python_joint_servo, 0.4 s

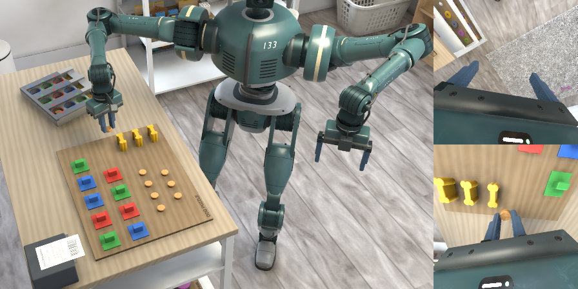R joints 119 94 -121 120 -93 88 -32, 329 -420 938, 1 0 -100, 86 -51 0, 23. L joints -33 129 36 100 121 -82 30, 441 327 1086, 0 0 -100, 0 100 0, 110. Torso joints 392. Base. Camera 1539 248 2092, -72 -18 -67, -26 97 2
right.servo_j([2.071, 1.638, -2.120, 2.100, -1.624, 1.537, -0.565])
right.gripper.move(0.023)
left.servo_j([-0.581, 2.249, 0.633, 1.745, 2.110, -1.423, 0.530])
left.gripper.move(0.110)
torso.move(0.392)
base.move(0.000, 0.000, 0.000)

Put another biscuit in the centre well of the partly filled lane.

right.servo_j([2.035, 1.908, -1.978, 2.020, -1.696, 1.676, -0.899])
right.gripper.move(0.020)
